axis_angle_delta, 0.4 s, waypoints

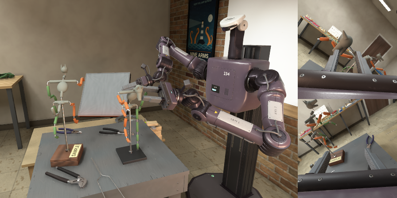R 604 -231 1018, 95 -19 -26, -28 -88 -39, 80. L 655 104 1077, 98 -11 19, -20 -80 56, 38. Base. Camera 1003 791 1281, -45 -85 -28, -88 47 0

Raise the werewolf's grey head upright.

right position: 0.0 0.0 0.0
left position: 0.3 1.3 -0.4; rotation: 0.97 -0.12 0.21 26.7
